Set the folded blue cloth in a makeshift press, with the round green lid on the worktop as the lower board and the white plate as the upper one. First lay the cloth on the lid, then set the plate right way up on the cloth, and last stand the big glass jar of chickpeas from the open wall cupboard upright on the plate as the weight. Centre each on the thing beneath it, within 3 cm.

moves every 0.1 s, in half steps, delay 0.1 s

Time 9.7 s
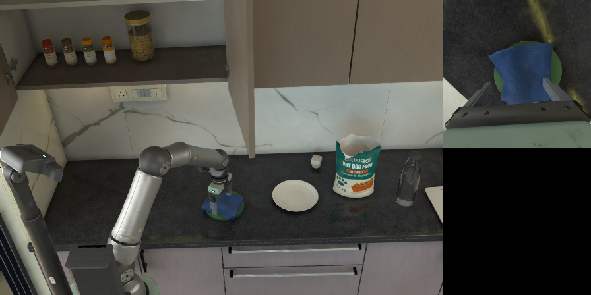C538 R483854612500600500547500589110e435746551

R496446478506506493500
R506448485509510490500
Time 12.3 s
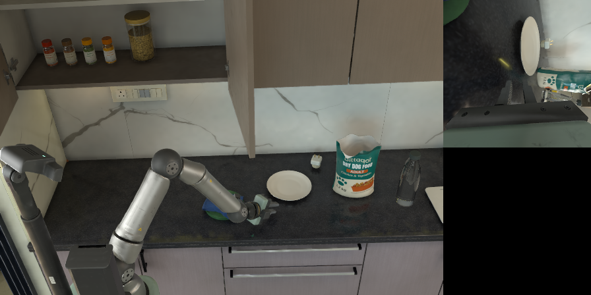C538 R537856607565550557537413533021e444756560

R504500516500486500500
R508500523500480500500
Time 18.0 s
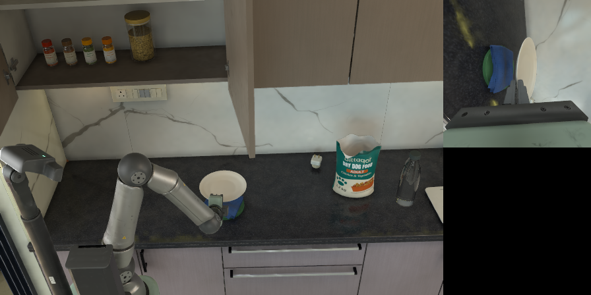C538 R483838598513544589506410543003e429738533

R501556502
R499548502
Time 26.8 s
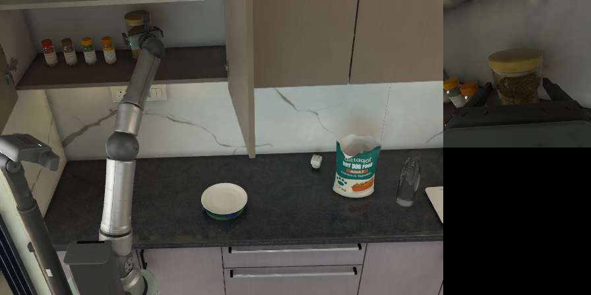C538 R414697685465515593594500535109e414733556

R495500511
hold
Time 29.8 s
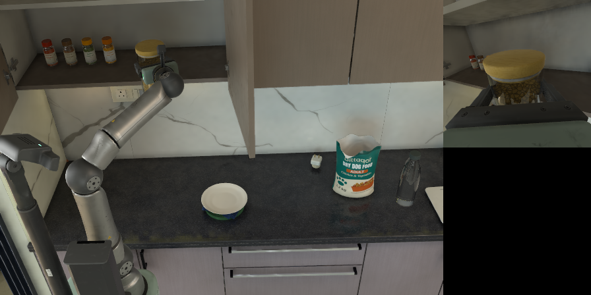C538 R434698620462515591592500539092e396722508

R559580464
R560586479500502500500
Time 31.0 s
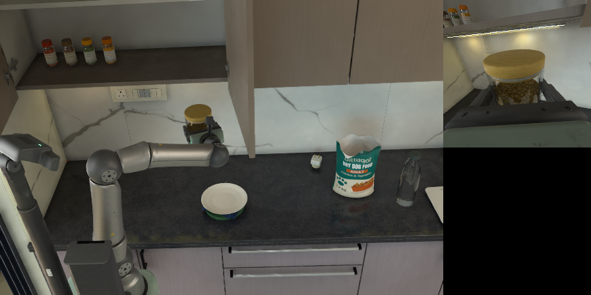C538 R470762614471515594595499530092e412723523

R535596516500502500500e561516541
R535596516
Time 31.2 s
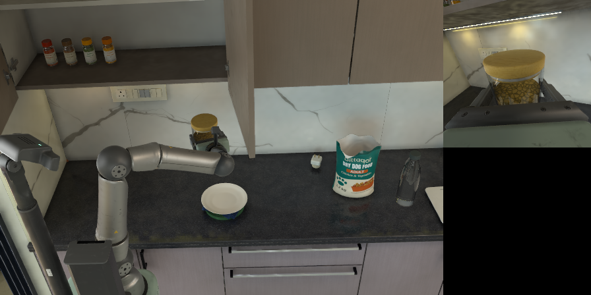C538 R474773616471515594596499530092e419725528

R533596515499502502500
R528598518
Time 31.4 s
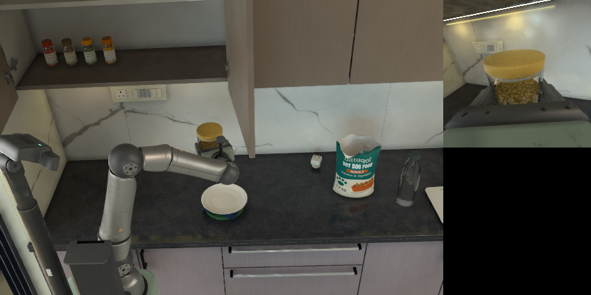C538 R478784618472515595596499529092e427728533

R525598515
R520596510
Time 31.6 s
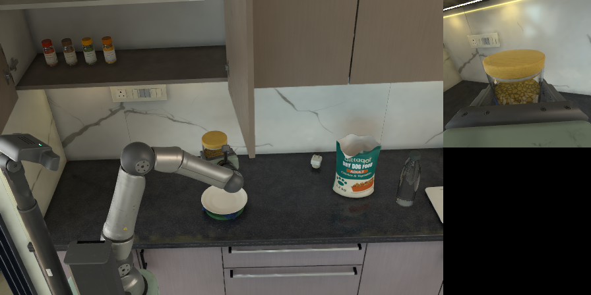C538 R481796620472515595596500528092e434732538

R512588508502500501500
R507576504
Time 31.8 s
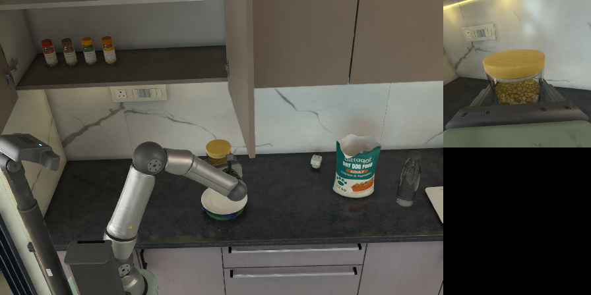C538 R483807621472515595596500528092e440737543

R504562501
R500542500
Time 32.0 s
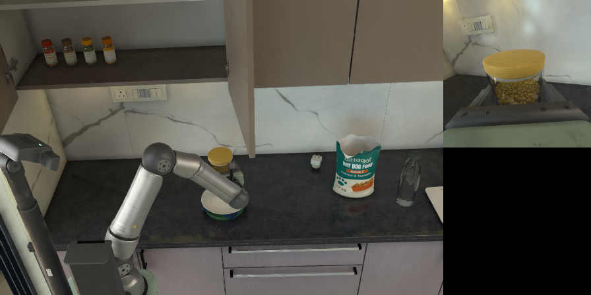C538 R484816622472515595596500528092e445740546

R500526500
R501510498
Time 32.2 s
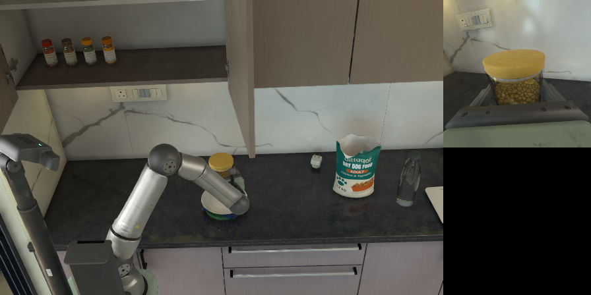C538 R484820622472515595596500528092e447742547

hold
R498494499
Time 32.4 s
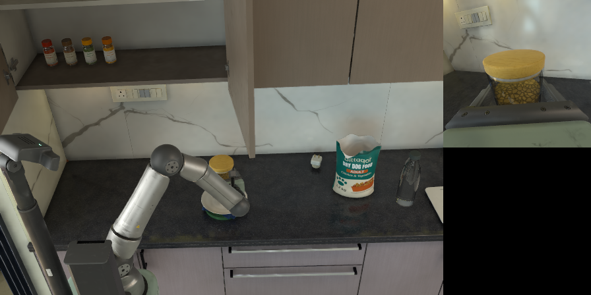C538 R484821622472515595596500528092e447742548

hold
hold
hold
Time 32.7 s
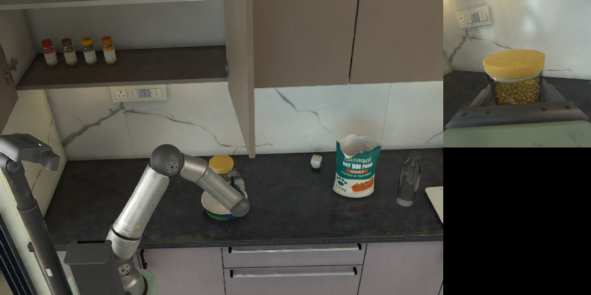C538 R484821622472515595596500528092e447742548

R499494498
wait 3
R500512500
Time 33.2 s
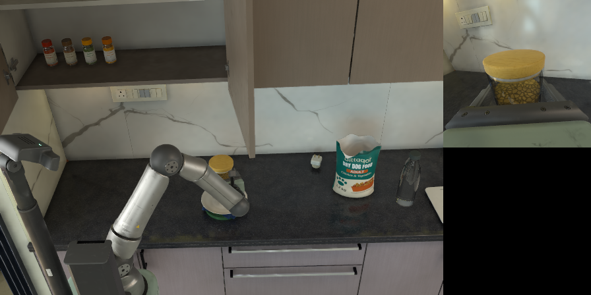C538 R484821622472515595596500528092e447742547

R500526500
R500532500
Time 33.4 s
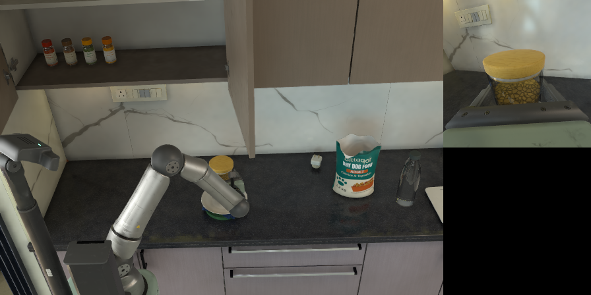C538 R484824622472515595596500528092e449744549

R499526498
R499522498
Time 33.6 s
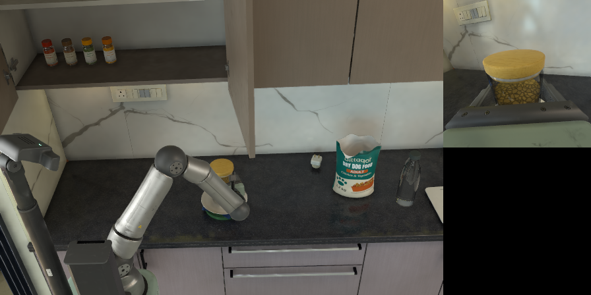C538 R484828622472515595596500528092e451746550

R501518498
R500508500
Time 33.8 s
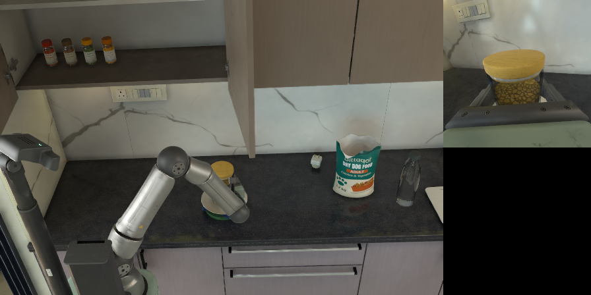C538 R484830622472515595596500528092e452747551

hold
hold
R500504500500500500518
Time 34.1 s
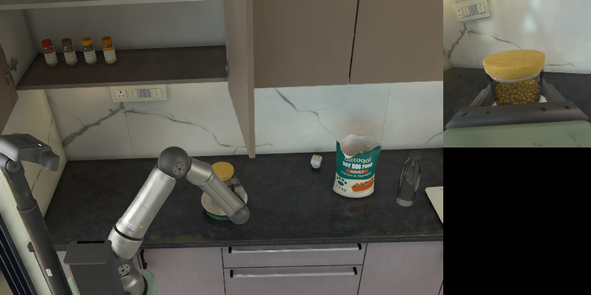C538 R484830622472515595596500528092e452747551

hold
hold
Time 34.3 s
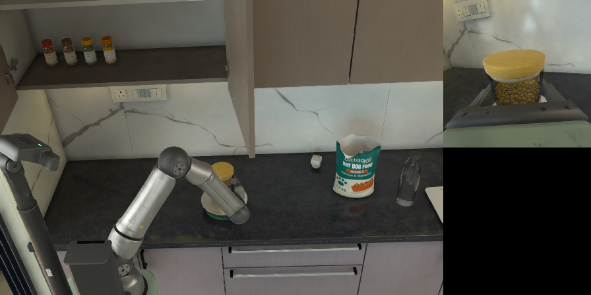C538 R484831622472515595596500528109e452747551

hold
R503498490
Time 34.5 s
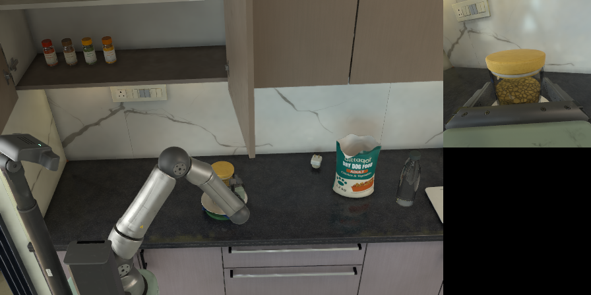C538 R484831622472515595596500528110e452747551

R506496479
R510490461
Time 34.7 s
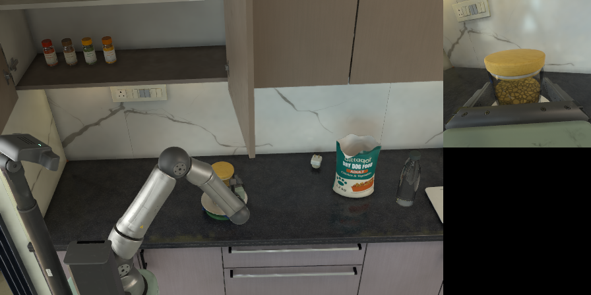C538 R484831621472515595596500528110e452747550

R515484446
R520476433
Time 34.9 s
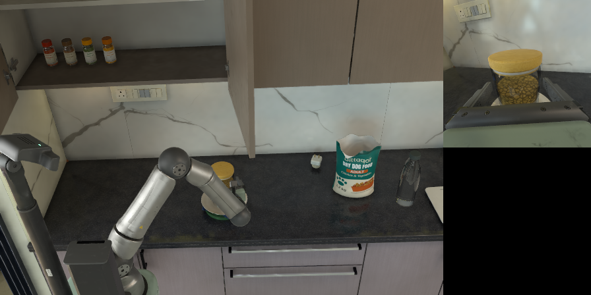C538 R486829616472515595596500528110e452746547

R522468425
R519462429
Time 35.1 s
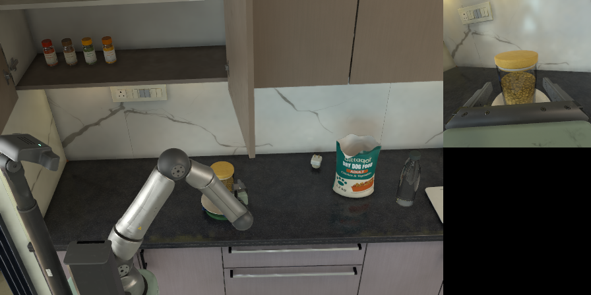C538 R488827610472515595596500528110e452745545

R518460441
R514466456
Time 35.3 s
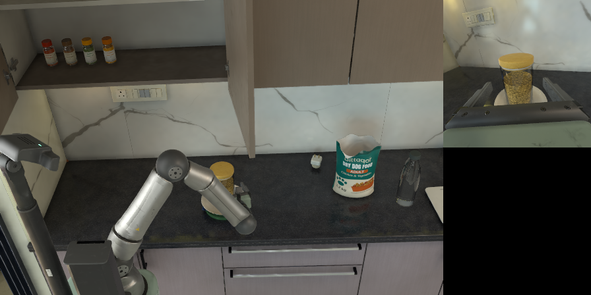C538 R490822600472515595596500528110e451741539

R508476469
R505486483
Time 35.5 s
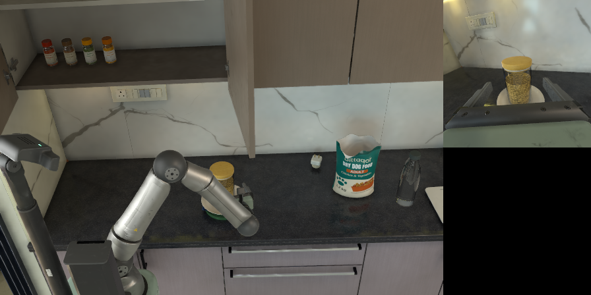C538 R492819597472515595596500528110e450741538

hold
R500498500
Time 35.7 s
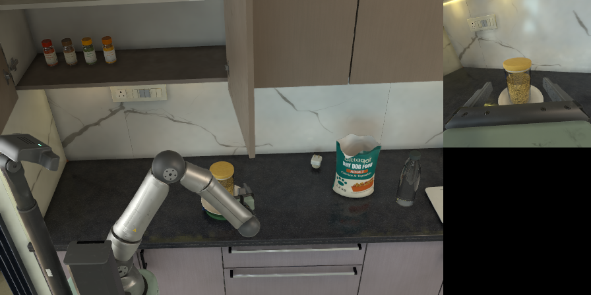C538 R492817594472515595596500528110e450740537

hold
hold
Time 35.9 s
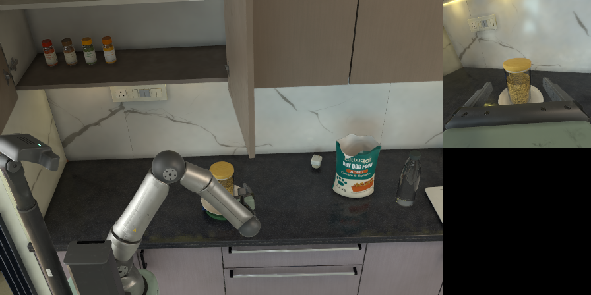C538 R492817594472515595596500528110e450740537

hold
hold
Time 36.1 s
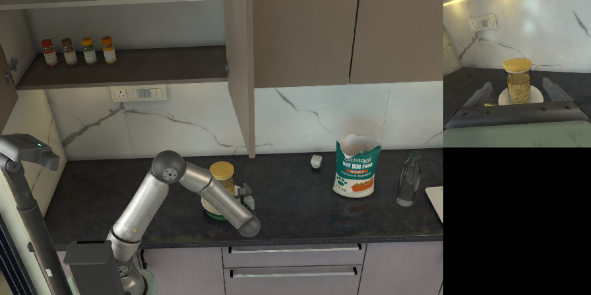C538 R492817594472515595596500528110e450740537

R501502502
hold
hold
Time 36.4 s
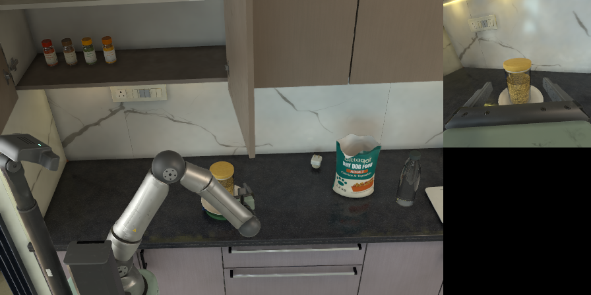C538 R492817594472515595596500528110e450740537

hold
hold
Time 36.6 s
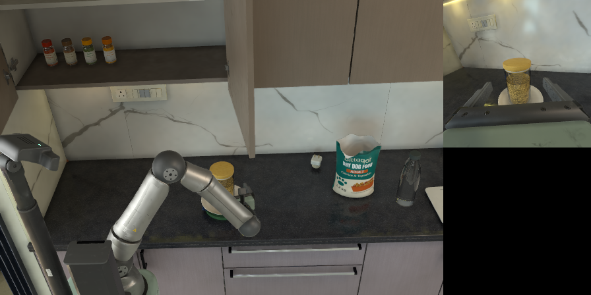C538 R492817595472515595596500528110e450740537

hold
hold
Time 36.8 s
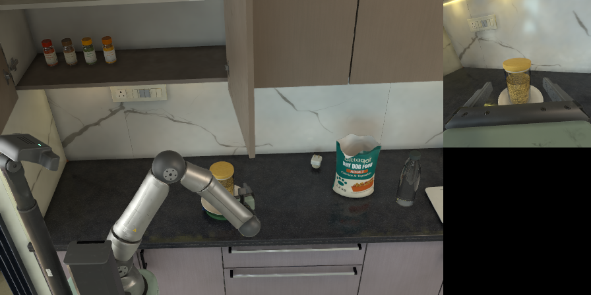C538 R492817595472515595596500528110e450740537

hold
hold
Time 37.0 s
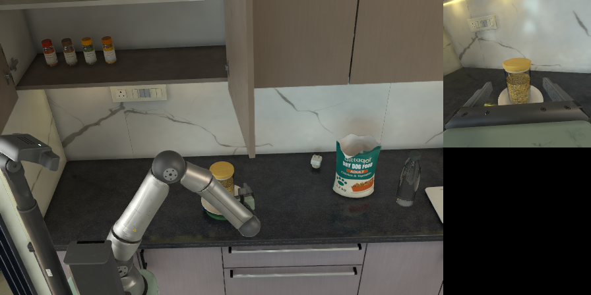C538 R492817595472515595596500528110e450740537

hold
hold
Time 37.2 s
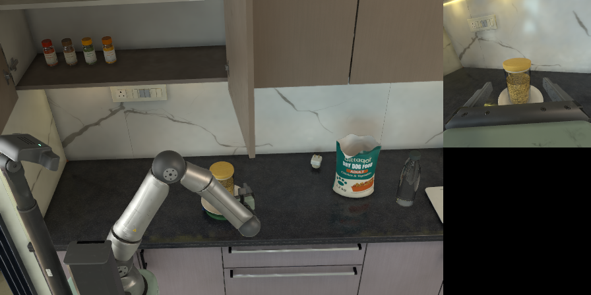C538 R492817595472515595596500528110e450740537

done
